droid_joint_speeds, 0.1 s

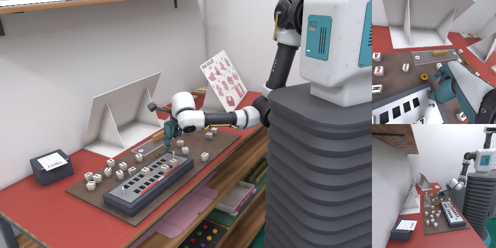R joints 5 7 96 -30 -93 101, 413 -378 87, 26 -1 -96, -17 -98 -4, 18, tips 15 24 124, 15 70 125, 6 43 73, -10 41 63, -22 40 58. Torso joints 444. Base. Camera 656 676 637, -27 -88 -40, -94 33 -7

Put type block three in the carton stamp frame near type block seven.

[-0.30, 0.31, 0.00, 0.03, -0.36, 1.48, 0.81, 0.000, 0.000, 0.000, 0.000, 0.000, 0.000, 0.000, 0.000, 0.000, 0.000, 0.000, 0.000, 0.000, 0.000, 0.000, 0.000, 0.000, 0.000, 0.00]
